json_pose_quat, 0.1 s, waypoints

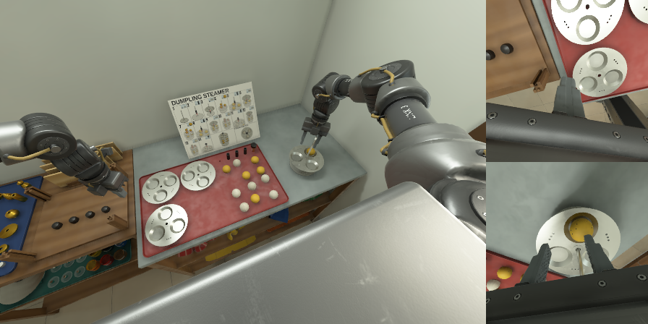R 526 -538 109, -13 14 -98, -70 -72 -1, 52. L 519 266 188, 0 0 -100, -50 -87 0, 0. Base. Head -22 54. Camera 116 -29 746, 54 -22 -81, -37 -93 0
{"right": {"position": [0.526, -0.538, 0.109], "rotation": [0.040, -0.922, 0.375, 0.084], "gripper": 0.052}, "left": {"position": [0.519, 0.266, 0.188], "rotation": [0.002, -0.966, 0.258, 0.001], "gripper": 0.000}, "base": [0.000, 0.000, 0.000], "head": [-0.382, 0.948]}

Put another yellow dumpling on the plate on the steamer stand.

{"right": {"position": [0.552, -0.517, 0.112], "rotation": [0.042, -0.918, 0.382, 0.097]}, "left": {"position": [0.520, 0.267, 0.186], "rotation": [0.001, -0.966, 0.258, 0.002]}, "head": [-0.395, 0.944]}
